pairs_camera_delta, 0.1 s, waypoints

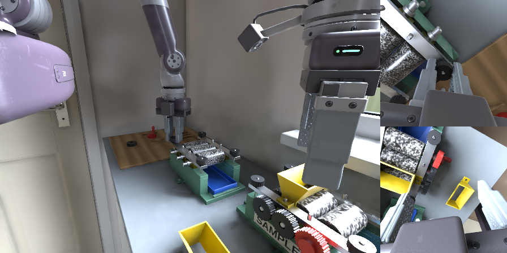R 146 31 222, 0 96 29, -44 26 -86, 94. L -50 33 590, 0 96 29, -92 -12 38, 23. Base. Camera 304, 0 -96 -28

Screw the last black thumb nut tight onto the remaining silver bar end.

R: position x=+0 y=+0 z=+0 rotation rx=+0.0 ry=-0.3 rz=+0.0 | L: position x=+0 y=-1 z=-1 rotation rx=-0.3 ry=+14.2 rz=+4.5 grip=-10 | base forward=+0 left=+0 turn_left=+0.0
